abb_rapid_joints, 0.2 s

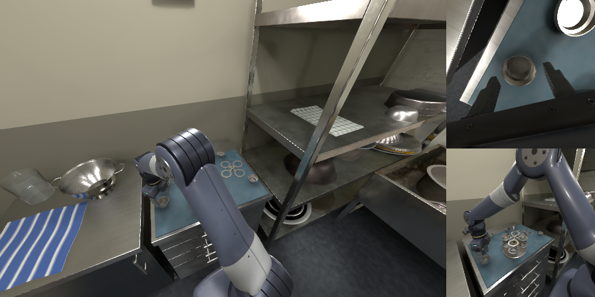R joints -27 43 75 0 62 157, 512 231 62, -1 0 -100, 77 -64 0, 67. Torso joints 502. Base. Camera 21 122 671, 73 -30 -61, -38 -93 0
MoveAbsJ [-27.0,43.2,75.3,0.0,61.9,157.0], vmax, fine, tool0;
g_MoveTo 67.3;
Set_torso [501.6];
Set_base [0.0,0.0,0.0];

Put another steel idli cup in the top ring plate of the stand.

MoveAbsJ [-27.2,44.5,76.2,0.0,59.8,157.1], vmax, fine, tool0;
Set_base [0.2,0.0,0.0];
